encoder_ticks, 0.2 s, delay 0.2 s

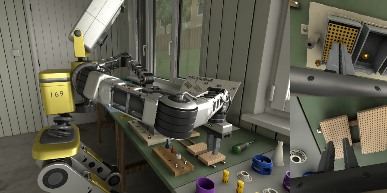R joints 70 63 -74 94 80 -89 29, 455 -349 49, 1 0 -100, -3 100 0, 17. L joints 104 25 -113 113 -84 70 86, 368 65 70, 0 0 -100, 3 -100 0, 3. Torso joints 302. Base. Camera -6 -779 398, 38 89 -23, 92 -39 -1
2840,2761,1210,3122,2964,1041,2374,17,3231,2334,767,3333,1088,2848,3028,3,302,0,0,2048

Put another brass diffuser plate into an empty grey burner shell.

2840,2761,1210,3122,2964,1041,2374,17,3219,2331,759,3330,1073,2838,3032,0,302,0,0,2048
